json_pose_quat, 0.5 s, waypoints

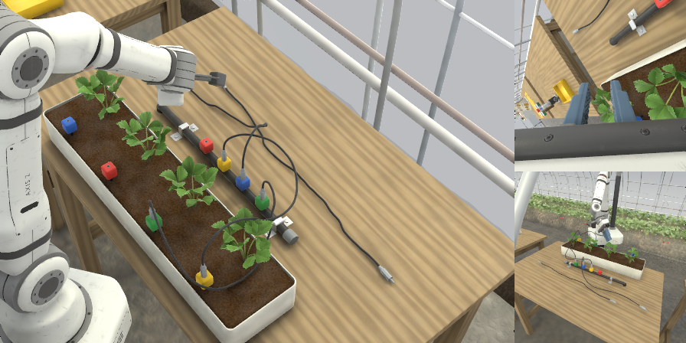R 547 -79 277, 61 33 -72, -71 -18 -68, 25. Base. Camera -438 -504 1252, 62 15 -77, 24 -97 1
{"arm": {"position": [0.547, -0.079, 0.277], "rotation": [0.339, -0.750, 0.545, -0.160], "gripper": 0.025}, "base": [0.000, 0.000, 0.000]}

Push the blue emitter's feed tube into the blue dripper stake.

{"arm": {"position": [0.709, -0.024, 0.207], "rotation": [0.413, -0.555, 0.721, -0.044]}}
